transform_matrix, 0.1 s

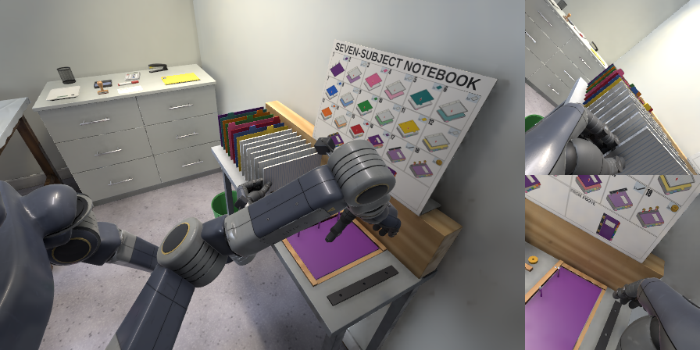R 612 -82 180, -9 20 -97, 99 -4 -10, 96, tips 15 -12 123, 21 106 124, 4 106 125, -13 107 122, -28 104 102. L 577 233 96, 96 29 0, 29 -96 0, 1, tips 15 -38 125, 21 -53 126, 4 -54 126, -13 -55 122, -28 -58 109. Base. Camera 277 -321 594, 37 71 -60, 88 -47 -1
right matrix: 0.055 0.994 -0.093 0.612 0.979 -0.035 0.202 -0.082 0.198 -0.102 -0.975 0.180; gripper: 0.096; thumb: 0.015 -0.012 0.123; index: 0.021 0.106 0.124; middle: 0.004 0.106 0.125; ring: -0.013 0.107 0.122; little: -0.028 0.104 0.102
left matrix: 0.000 0.294 0.956 0.577 0.000 -0.956 0.294 0.233 1.000 0.000 0.000 0.096; gripper: 0.001; thumb: 0.015 -0.038 0.125; index: 0.021 -0.053 0.126; middle: 0.004 -0.054 0.126; ring: -0.013 -0.055 0.122; little: -0.028 -0.058 0.109
base: 0.000 0.000 0.000

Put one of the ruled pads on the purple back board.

left matrix: 0.001 0.292 0.956 0.577 0.000 -0.956 0.292 0.232 1.000 0.000 -0.001 0.095; gripper: 0.000; thumb: 0.021 -0.083 0.098; index: 0.019 -0.032 0.114; middle: 0.005 -0.044 0.119; ring: -0.012 -0.049 0.120; little: -0.027 -0.055 0.109
